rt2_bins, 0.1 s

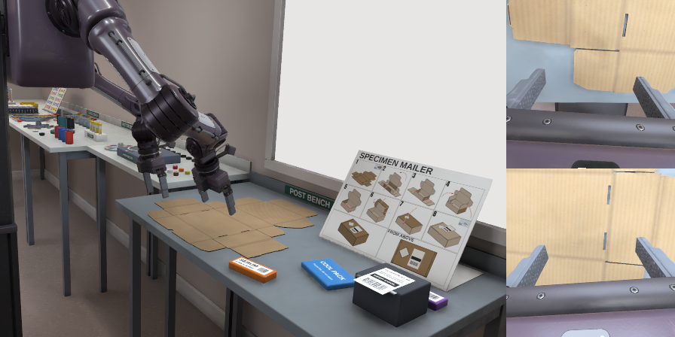R 469 -160 101, 39 13 -91, 15 -99 -8, 110. L 410 117 77, 18 -11 -98, -2 -99 10, 110. Base. Camera -266 -1240 505, 61 76 -22, 79 -61 6

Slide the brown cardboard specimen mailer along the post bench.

0 117 116 123 128 138 123 0 128 128 128 128 128 128 0 128 128 128
